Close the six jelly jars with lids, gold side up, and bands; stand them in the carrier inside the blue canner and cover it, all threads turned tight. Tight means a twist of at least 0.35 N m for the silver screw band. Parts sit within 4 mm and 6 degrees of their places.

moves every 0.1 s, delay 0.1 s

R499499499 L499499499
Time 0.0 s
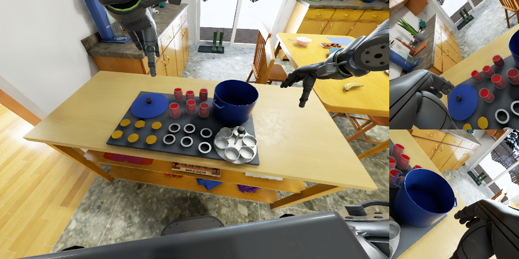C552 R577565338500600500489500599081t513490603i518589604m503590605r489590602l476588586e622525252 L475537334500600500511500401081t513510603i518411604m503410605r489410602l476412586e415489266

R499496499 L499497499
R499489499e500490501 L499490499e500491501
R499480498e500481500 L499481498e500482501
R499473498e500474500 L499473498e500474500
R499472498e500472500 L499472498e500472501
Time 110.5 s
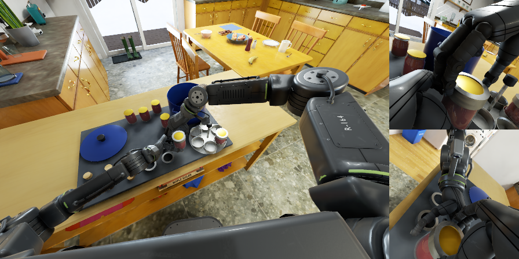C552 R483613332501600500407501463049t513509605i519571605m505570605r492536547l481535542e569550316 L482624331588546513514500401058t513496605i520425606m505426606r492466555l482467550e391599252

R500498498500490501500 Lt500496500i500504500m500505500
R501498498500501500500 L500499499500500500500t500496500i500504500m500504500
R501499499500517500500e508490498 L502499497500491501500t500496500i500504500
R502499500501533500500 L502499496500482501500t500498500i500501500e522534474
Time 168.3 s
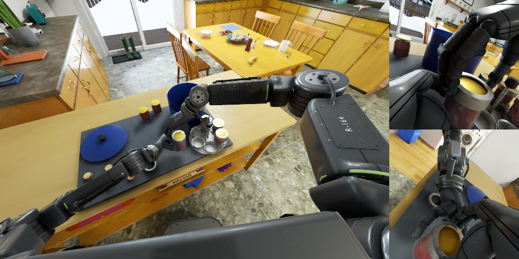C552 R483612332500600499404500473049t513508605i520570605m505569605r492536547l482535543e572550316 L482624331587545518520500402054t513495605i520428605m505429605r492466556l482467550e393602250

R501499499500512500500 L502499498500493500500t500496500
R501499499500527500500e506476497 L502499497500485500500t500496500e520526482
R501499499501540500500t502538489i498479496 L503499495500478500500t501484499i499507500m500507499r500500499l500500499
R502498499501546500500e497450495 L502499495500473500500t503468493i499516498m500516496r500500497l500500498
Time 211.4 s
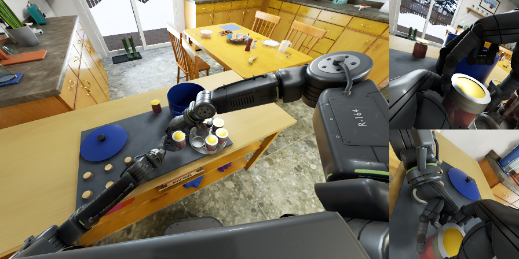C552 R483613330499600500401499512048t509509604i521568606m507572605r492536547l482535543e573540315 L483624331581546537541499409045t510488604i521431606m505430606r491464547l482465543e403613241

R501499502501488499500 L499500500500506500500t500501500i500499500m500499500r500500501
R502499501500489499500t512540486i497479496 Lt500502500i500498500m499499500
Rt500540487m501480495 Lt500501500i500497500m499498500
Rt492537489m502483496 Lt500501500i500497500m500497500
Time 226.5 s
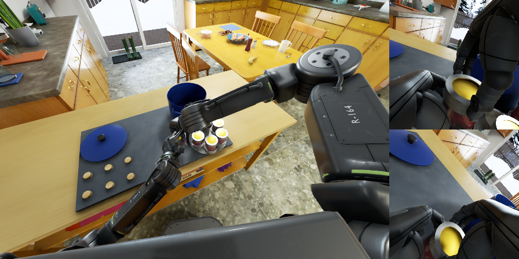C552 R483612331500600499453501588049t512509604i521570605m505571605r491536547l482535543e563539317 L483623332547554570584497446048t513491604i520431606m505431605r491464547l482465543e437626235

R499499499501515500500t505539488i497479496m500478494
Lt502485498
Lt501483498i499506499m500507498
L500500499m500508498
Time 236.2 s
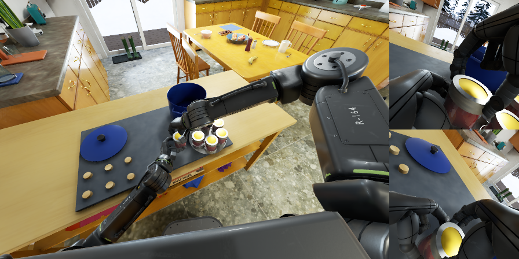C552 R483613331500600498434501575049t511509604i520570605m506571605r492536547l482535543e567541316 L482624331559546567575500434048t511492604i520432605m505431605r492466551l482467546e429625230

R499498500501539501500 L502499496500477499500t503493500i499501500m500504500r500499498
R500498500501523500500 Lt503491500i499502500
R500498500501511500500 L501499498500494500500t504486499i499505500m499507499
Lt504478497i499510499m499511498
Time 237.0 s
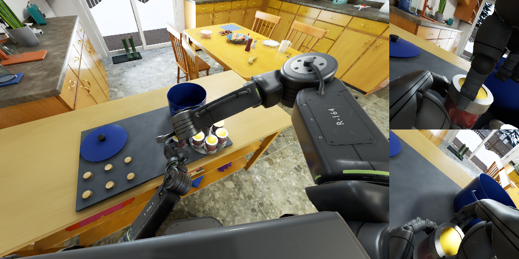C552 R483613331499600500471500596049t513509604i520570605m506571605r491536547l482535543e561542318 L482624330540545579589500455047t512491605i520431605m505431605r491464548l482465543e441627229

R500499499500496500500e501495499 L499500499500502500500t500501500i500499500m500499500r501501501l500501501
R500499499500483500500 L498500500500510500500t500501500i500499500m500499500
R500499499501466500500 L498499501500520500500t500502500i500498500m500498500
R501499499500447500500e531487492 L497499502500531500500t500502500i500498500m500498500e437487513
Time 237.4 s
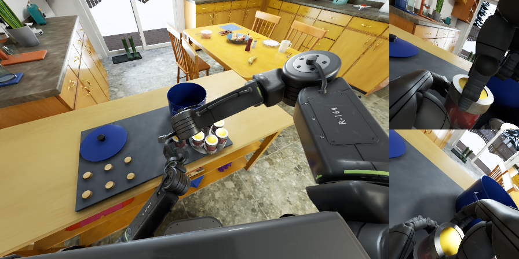C552 R483613331500600499459501591049t513509604i520570605m506571605r492536547l482535543e563540317 L482624331546546576585500448052t512493605i520429605m505429606r492465549l482466544e436626229

R501499498500434500500 L497499503500539500500t500505500i500495500m500495500
R501498499500434501500 L496499502500538500500i500495500m500495500r499501503l500500502
R500497499500442502500 L495499502500534499500l500500503
R499495501501452503500e497480496 L496498501500528499500l500501502
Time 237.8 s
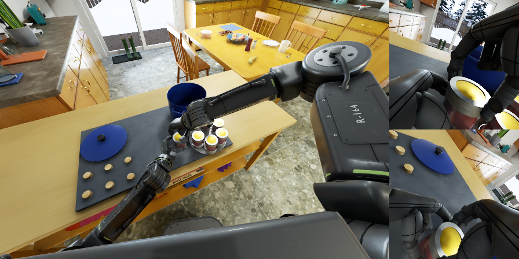C552 R483613330502600498411503546049t513509604i520570605m506571605r491536547l482535543e569533315 L483624331571546553559500420061t512497605i520424605m506424606r492466551l482466546e414620235

R498495502501456503500e507513501 L497498501500526500500r500500502l500500501
R498496502501452502500e518554504 L498499502500529500500l500500501
R500498501500444501500e512572506 L499499503499534500500t501500500r500500502
R502498499499438501500 L498500504499536500500l500500501
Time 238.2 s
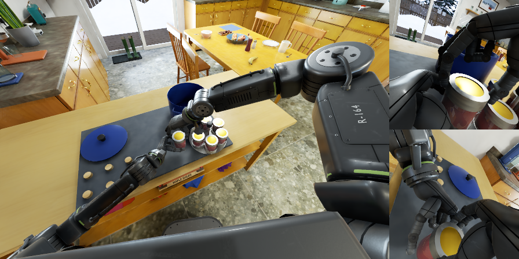C552 R483613332502600500400502498049t513509604i520570605m506571605r492536547l482535543e572542316 L483624331584545529532500405062t512498605i520423605m506423606r492466553l481466547e399609245

R502498498499437502500 L497499504499536500500r500500502l500500501
R501497497499446503500 L493498504500529500500t500495500i500505500m500505500r500500502l501501502
R500498497499463503500 L492498504500519500500t500490500i500511500m500511500l501501502
Lt500489500i500511500m500512500
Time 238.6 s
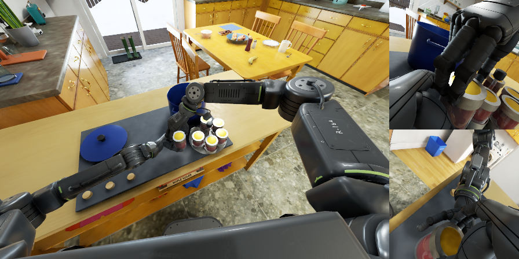C552 R483613331501600499418500443049t513509604i520570605m506571605r492536547l482535543e567555317 L483624331589545500500500400054t513494605i520428605m506427606r492466555l482467549e388590260

Lt500489500i500510500m500511500
R501499498501506500500e503494500 L501499498500497500500t500492500i499502500m500503499
R501499499501524499500 L503499496500487500500t501474495i499510498m499510496r500500498l500500498
R501499499501540499500 L503499494500478500500t504458486i498518496m499518493
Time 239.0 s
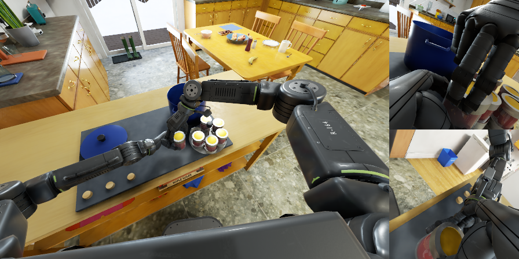C552 R483613331500600499417500444049t513509604i520570605m506571605r492536547l482535543e567555317 L483624331589545500500500400048t512491605i520431606m505431606r492466555l482467549e388590260

R501498499500550500500 L501499494500471500500t505456484i498522495m499522492r500500497l501500498e533564447
R501498498500545501500 L498498496500472500500t505456483i498526494m500526492l501499498e534553454
R501498498499530502500 L497498498501479500500i498527494m500527491r500500498e526535469
Lr500500498l500500498
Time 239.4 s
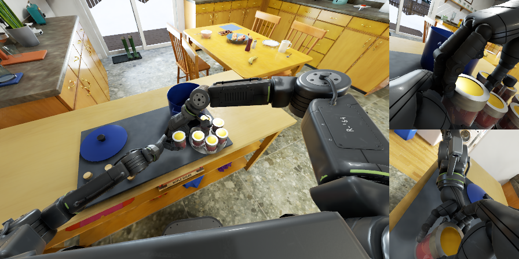C552 R483613331501600500401501486049t511509604i520570605m506571605r492536547l482535543e573548316 L483624331586546522526499403045t512488605i520431605m506430605r492466552l483467547e396606247

R500499500 Lr500500498l500500498
R500499500500503500500
Lt505459485i497524495m499525493r500500498l500500498
Lt505460486i497523495m499524493r500500498l500499498
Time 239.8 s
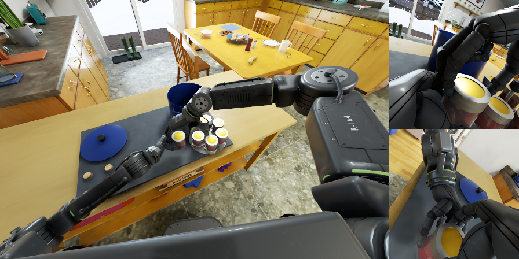C552 R483613331500600499400500491049t508509604i521570605m507572605r492536547l482535543e574547315 L482624331585546526529500404045t512489605i521431605m506431605r492467550l482467545e398608245

Rt510539488i497480497m498477494 Lt505461486i498522495m499523493r500499498
Lt505462487m499522493
R501499501500506499500t511539488 L500500499500496500500t504463488i498521496m499522494l500499499
R501499501501517499500e499482499 L501499498500490500500
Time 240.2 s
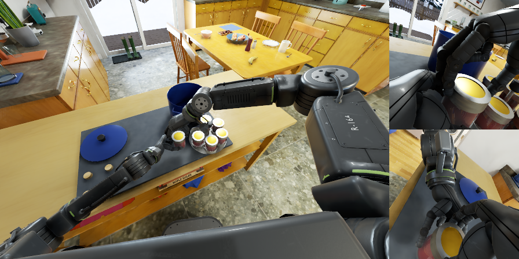C552 R483613331500600499400500492049t509509604i522570605m506572605r492536547l482535543e574546315 L482624331585546527530500405046t512489605i521431605m506431605r492466548l482465543e398608245

R501499500501521500500e496476499 L500499497500487500500r500499499
R501498499500517500500t511538488m499478494 Lt506464489
R501498499 Lt507462487i497523495m498524492
Rt515537489 Lt508460486i497524495m498525492r499499499
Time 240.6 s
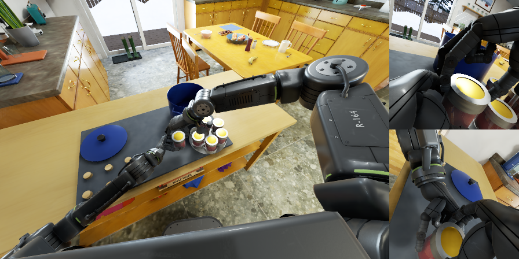C552 R483613331499600499400500509048t507510604i522570605m507572605r492536547l482535543e573541315 L482624331582546534538499408046t510488604i521431606m506430606r492465547l482465543e402612242

Lt509459485i496525494m498526491
Rt517536490i495481497m498479495
hold
R501498500501498499500t518535490 L500500499501500500500t505477496i499513499m500514497
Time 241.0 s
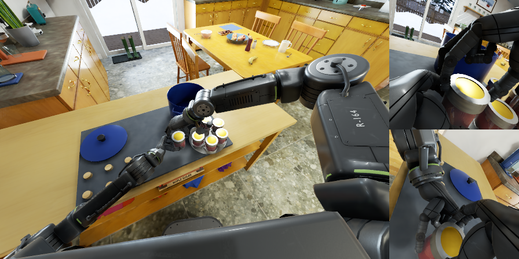C552 R483613331499600499400500509049t507510604i522570605m507572605r492536547l482535543e573541315 L482624331582546534539499408046t510489604i520431606m505430606r491464547l482465542e402612241

R501498500501490499500 L499500500501504500500t499500500i501500500m501500500
R501498501500487500500t518537489 L499500500500506500500t500501500i501499500m500499500
R501499500500490500500t514539487i496479496m498479494 Lt501501500i500498500m499498500
Rt505542486i497477496 Lt501500500i500497500m499498500
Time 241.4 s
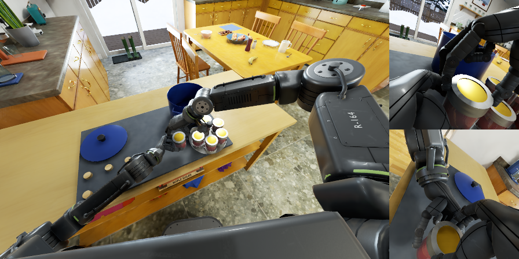C552 R483613331500600499400500498047t526509604i519570605m504567605r492536547l482535543e573544315 L482624331584546530534500406051t509492604i522430606m506428606r491464547l482465542e399610243

Rt497542486 Lt501501500i500497500m500497500
Rt493542486m502484496 Lt503508500i499492500m500493500r500501503l500501503
Rt491541487i500476496 Lt504511499i499490499m500491499
Rt490541487 Lt505510500i499493500m500494499r500502506l501502505
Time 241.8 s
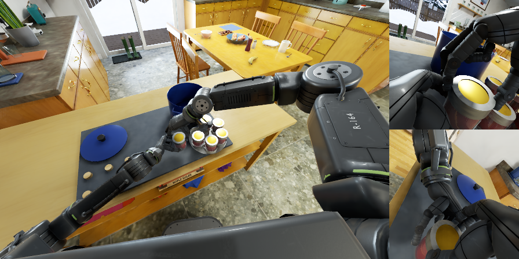C552 R483613331500600499400500497047t526510604i518571606m502567605r492536547l482535543e573544315 L482624331584546529533499406064t511499604i521422606m506422606r491465549l481466544e399610244

Lt502503500i499499499m500499499r500500504l500501502
R503496501t493541486i499476495m502482494 L497499498t500498501i499502500r500500502
R506492504t494539487i498477496 L490499496r500500502l500500501
R510486513500503500500t495538488i498478496m502481494 L477499495500500502500
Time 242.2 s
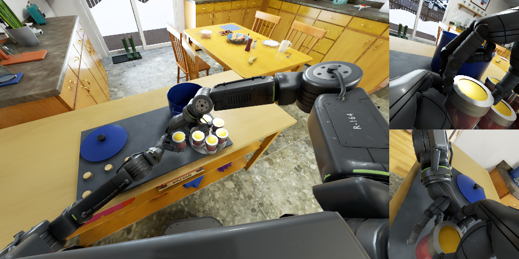C552 R484612331500600499400500497048t516509604i521571606m503570605r492536547l482535543e574544315 L481624331584546529533499406068t513501605i520421605m505421605r491466553l481467547e399609243

R511479524500508500500 L460498496499501505500
R509474534500514500500t501537489i498480496e505488497 L447498499498501510500t500495500i500506500m500506500r500500502l501500503
R507472540500519500500i497480497e500483498 L440496503496501516500t500490500i500511500m500511500
R510472541500523500500t505536490i497481497m500480495e501480497 L438496506495500521500t500495500i500503500m500503500l501500501
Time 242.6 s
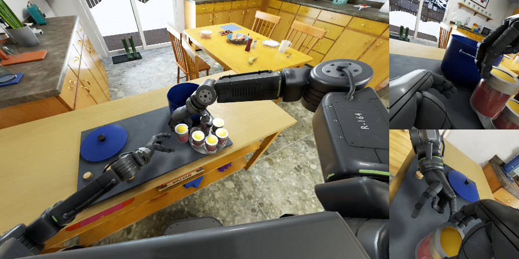C552 R486606340500600499400500508049t510509604i521570605m505571605r492536547l482535543e576542314 L468624330580553528533501405058t513497605i520426605m505426605r491466555l482467550e388599241

R518472538500525500500m500481495e507478494 L438495508494500525500t501480499i500509500m500509499r500500499l500500499
R528475531500525500500e514478491 L439495509493500526500t500499500i500503500m500503500r501500500l500501500
R536480523500525500500e521478487 L439495508493500526500t500498500i500503500l500500501
R537494516500524500500t505537489i498480497m500480494 L440495508493500526500r500500501
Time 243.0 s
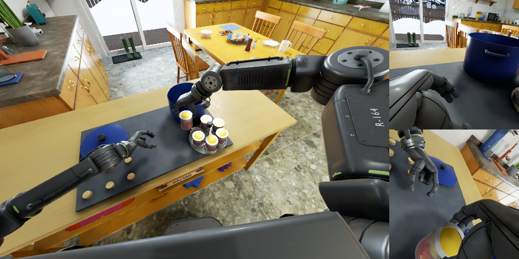C552 R493598351500600498406500534049t511509604i520570605m505571605r492536547l482535543e579535311 L448623333564573524532503405044t513488605i520432605m505432605r492466555l482468550e378584244

R531513510500524500500 L440496508493501526500
R521531506500523500500 L440496509493501526500
R511543502500521500500e497511504 L440497509493501526500
R504544500500516500500t505538489i497480497e494520507 L445497508494500524500
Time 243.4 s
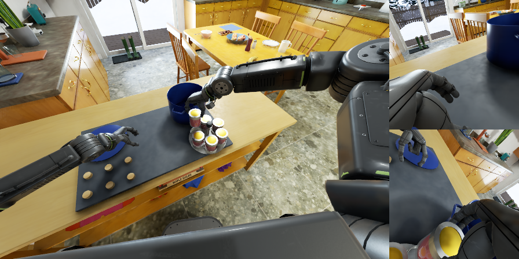C552 R501605354499600498417500556049t512509604i521570605m505570605r492536547l482535543e582533310 L429623336541589517530505405046t513490605i520432605m505431605r492466556l482467551e374574244

R501536499500511500500 L454497506495500520500
R501525499 L467497504497500514500
L481497502
R501505498t504539488i497479496 L492499500499500504500
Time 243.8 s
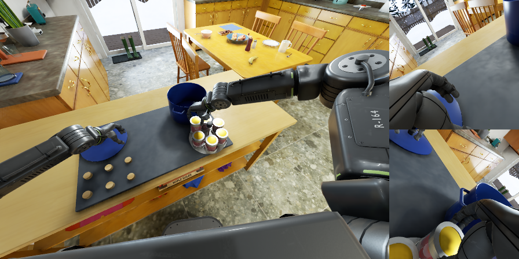C552 R501615354499600498423501564049t513509604i520570605m505570605r492536547l482535543e581539311 L416622338525596513529506404046t513490605i520432605m505431605r492466556l482467551e373571244

hold
L500499499
hold
hold
R501502500502500500500t502536490i498481497m501482495
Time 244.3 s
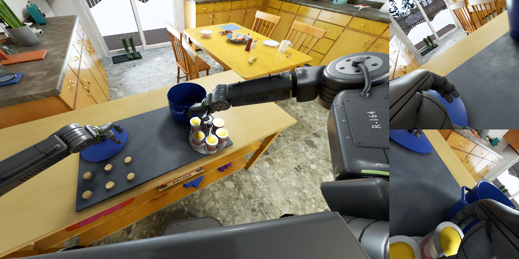C552 R501615354499600498423500564049t514509604i520570605m505570605r492536547l482535543e581539311 L415622338523596513529506404046t513490605i520432605m505431605r492466556l482467551e373571245

R502506500504500500500t501534492i499482498m501483496
R502512501t501532493i499484498m501484496
R502516500t501530493m500485496
R501515500t502529494i498485498m500486497
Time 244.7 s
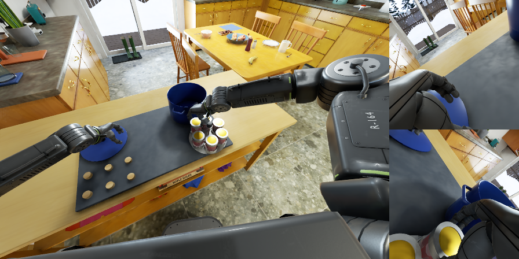C552 R502618355500600501423499564049t512508604i521570606m505570605r492536547l482535543e581541312 L415622338523596513529506404046t513490605i520432605m505431605r492466556l482467551e373571245

R501513499t501522497i498489499m500489498
Rt500508500i499496500m500496500
R500503498500499500500t500499500i500501500m501500500
Rt500499500m500501500
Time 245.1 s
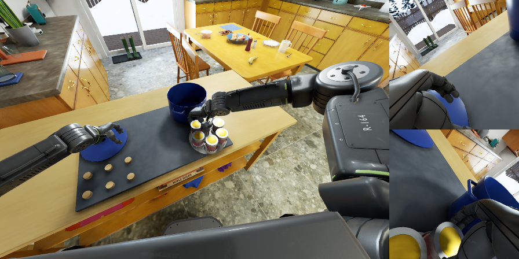C552 R502622355499600502423498564051t512507605i521570606m505570606r492536547l482535543e581544312 L415622338523596513529506404046t513490605i520432605m505431605r492466556l482467551e374571245

Rt500499500i500502500m500502500
R501499499t500499500i500503500m500503500
Rt500495499i500506500m500506500r500499501l500500501
Rt501494500i500506500m500506500r500498503l500499503
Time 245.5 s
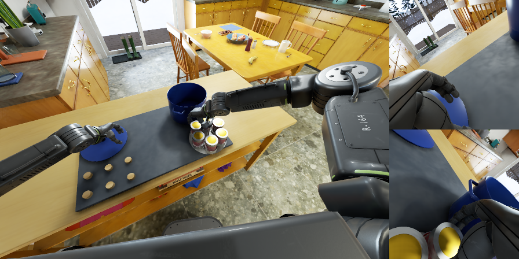C552 R502622355499600502422498563058t512504604i521574606m505574606r492536547l482535543e581544312 L415622338523596513529506404046t513490605i520432605m505431605r492466556l482467551e373571245

Rt501497500i499503500m500503500r500499505
Ri499499500m500499500l501498504
Rt500502500r500500502l500500503
R501498499t500502500r500500502 L500499499
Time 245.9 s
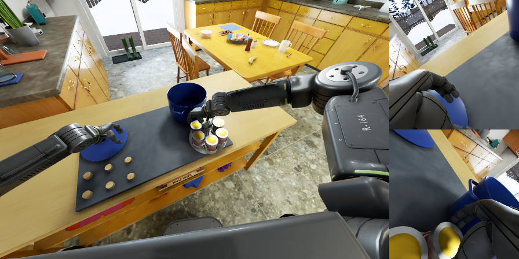C552 R502622355499600502422499563063t513501604i520576606m505576606r492534552l482533547e581544312 L415622338523596513529506404046t513490605i520432605m505431605r492466556l482467551e373571245

R501492499l500500501 L494499500500500501500
R501482499500499500500t500504500i500498500m500498500r500500504l501499502 L485498502499500503500
R501465498500495500500t500509500i500493499m500492499e501474496 L469498504498500509500
R502450498500491500500t500502501i500501500m500499500e506467492 L454498507496500516500
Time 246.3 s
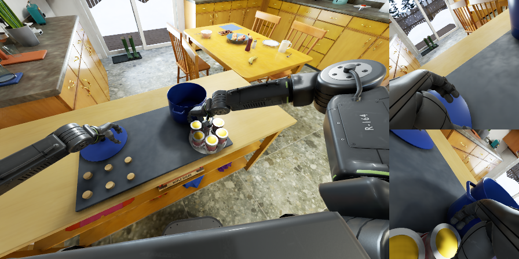C552 R502618355500600502422499562056t513505604i520574605m505573606r492534555l482533550e581541312 L411622339521597512529506404046t513490605i520432605m505431605r492466556l482467551e373570244

R508445496500488500500t500508500i500497500m500496499r500500499 L443499508495500521500
R516451492499486500500t500502500i500497500m500498500r500499500 L440500508495501522500
R529473487499485500500i500496500m500495500 L450503507496500518500
R539494483498485500500t500503500i500495500m500495500r500500501 L464505505497500512500
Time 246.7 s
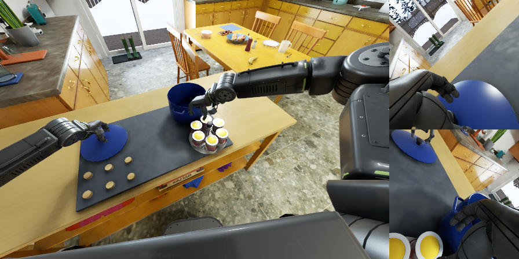C552 R506603353500600501414499551047t513510605i520570605m505569605r492533555l482533550e587533307 L394623341500600507527507404046t513490605i520432605m505431605r492466556l482467551e373569245

R538509484499488500500t500504500i500498500m500498500 L479504503
R531514487499492499500t500513499i500494500m500495499r500501498l500500499
R519511492t500499500i500499500m500499500r500500499l500500501
Rt500507499i500495500m500495500r500500499l500500499 L499500499
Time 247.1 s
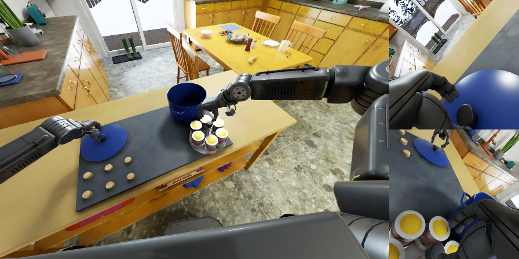C552 R515606349500600500409500542035t513518604i520565605m505564605r492534555l482533550e596538303 L388624342495600506526507404046t513490605i520432605m505431605r492466556l482467551e373569246

Rt500495500i500501500m500501501r500500501l500500501
Ri500501500
Ri500501500
Rt500498500m500501500
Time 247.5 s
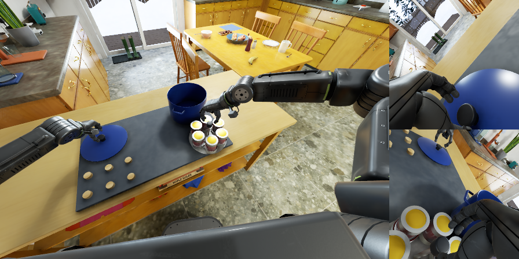C552 R516607349500600500409500541039t513513604i520566605m505565606r492534555l482533550e597538302 L388624342495600506527507404046t513490605i520432605m505431605r492466556l482467551e373569246

R501500498
R501505498
R502511497e498503502
R503522497e496507504
R503529497t500503500i500497500m500497500e497511504
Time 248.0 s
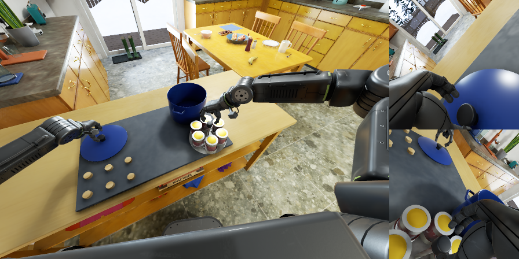C552 R516609348500600500409500542039t513513604i520565605m505565606r492534555l482533550e596539303 L388624342495600506527507404046t513490605i520432605m505431605r492466556l482467551e373569246

R503530498t500505500i500495500m500495500e496513505
R502524498i500495500m500495500e497512504
R502514498t500504500i500495500m500494500e497506503
Rt500504500i500495500m500494500
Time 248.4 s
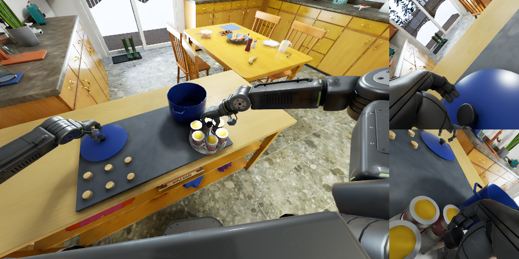C552 R517617348500600500409500542031t513517604i520561605m505561606r492534555l482533550e596542304 L388624342495600506527507404046t513490605i520432605m505431605r492466556l482467551e373569246

Ri500495500m500494500
R500500499t500504500i500494500m500494500
Rt500504500i500494500m500494500
Rt500504500i500494500m500494500
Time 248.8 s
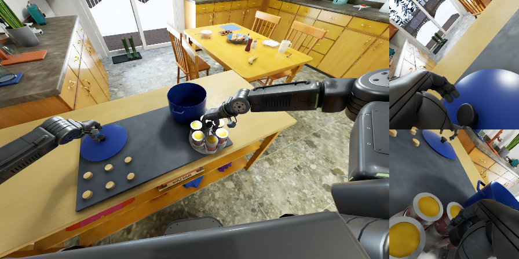C552 R517618348500600500409500542020t513521604i520554606m505553606r492534555l482533550e595542304 L388624342495600506527507404046t513490605i520432605m505431605r492466556l482467551e373569246

Rt500504500i500494500m500495500
Rt500504500i500499499m500499499
Rt499504500i500500499m500500499
Rt499504500
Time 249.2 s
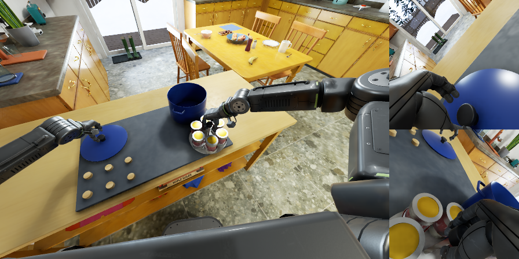C552 R517618348501600500409500541012t513526604i520551606m505550606r492534555l482533550e596542304 L388624342495600506527507404046t513490605i520432605m505431605r492466556l482467551e373569246

Rt500505500
Rt500502499i500499500m500498499
Rt501510496i499494498m500494497r500500499l500500498
Rt502518492i498490497m499489495r500500497l501500498
R501497499t503522490i498488496m499488494
R501493499m499488494l501501498
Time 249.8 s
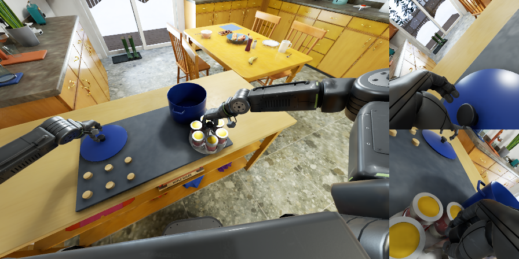C552 R517619348500600500409500541004t513532603i520549604m505549604r492534554l482533549e595542304 L388624342495600506527507404046t513490605i520432605m505431605r492466556l482467551e373569246

R501488499t502522490i498489496m500488494r500500498l501500498
R500483499t502521490i497489495r500500498
R500473498i497488495r500500498l500500498
R499462498t502522489r500500498l500500498
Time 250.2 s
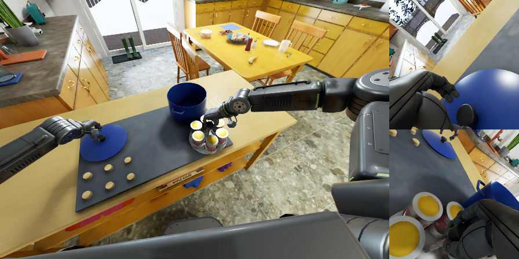C552 R517617347501600500409501541002t514533603i520550605m504547604r492534551l483533547e596541302 L388624342495600505527507404046t513490605i520432605m505431605r492466556l482467551e373569245

R500449497500502501500
R500432498500505501500r500500498l500500498e505474490
R500423498500508501500e506468487
R500418498500511500500e503465487
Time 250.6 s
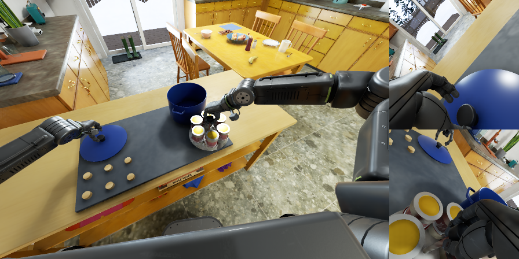C552 R517604347500600500410500544002t515533603i520549604m504547604r492534549l482533545e598535299 L388624342495600506527507404046t513490605i520432605m505431605r492466556l482467551e373568245

R499422499500512500500r500501499l500501499e500467489
R497427501500512500500e495469492
R494439507500511500500e489474498
R489451515500510500500e482479505
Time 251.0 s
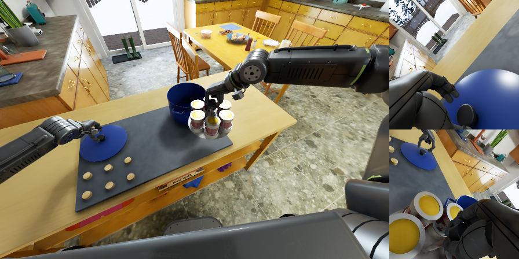C552 R517582348500600500416500554002t515534603i520549604m505546604r492535548l482534543e599525296 L388624342495600506527507404046t513490605i520432605m505431605r492466556l482467551e373569245

R483468527500510500500r499501499l500501499e473485514
R476482537500511500500e463490522
R471493547500512500500e453494528
R466500554501513500500e445500531
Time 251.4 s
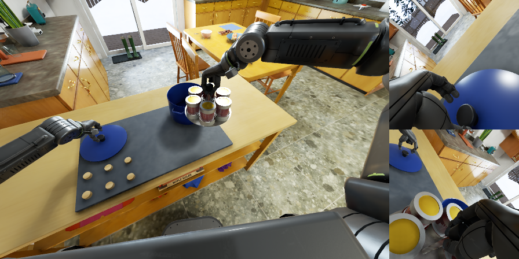C552 R512574357500600499422501563002t515534603i520549604m505546604r491535547l482535543e589522301 L388624342495600506527507404046t513490605i520432605m505431605r492466556l482467551e373569245

R464504559501514501500e439505532
R463505560501515501500e434511531
R464504558501514501500e433516527
R467503554502512501500e433520524
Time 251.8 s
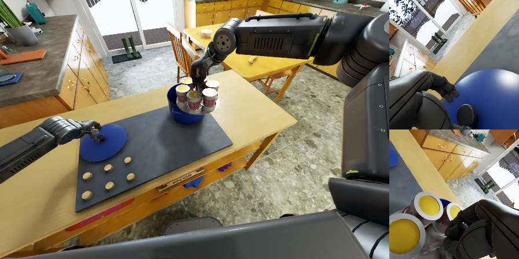C552 R501577375501600499432501574002t515533603i520550604m505547604r491536547l482535543e571524310 L388624342495600505527507404046t513490605i520432605m505431605r492466556l482467551e373568244

R472501546502508500500e439524518
R477500537e445525514
R484499526e457522509
R490498516501501501500e468517506
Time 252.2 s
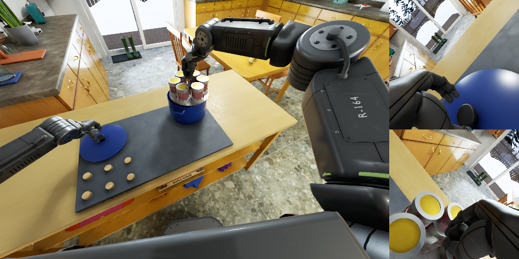C552 R492579390501600499439501579002t515533603i520550604m505546604r491536547l482535543e555531315 L388624341495600505527507404046t513490605i520432605m505431605r492466556l482467551e373568244

R496496508501501501500e480511503
Re489507501
R501493499
hold
